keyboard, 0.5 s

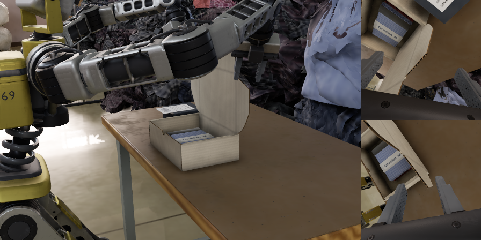R 163 229 1150, -11 86 49, 99 12 1, 45. L 20 231 1486, 27 87 -42, 71 12 70, 110. Base. Camera 483, -1 29 96, 100 4 0

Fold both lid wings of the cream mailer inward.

R> a9 f33 w27 k3 e23 j13 L> d16 f34 s26 k7 q23 j11 x59
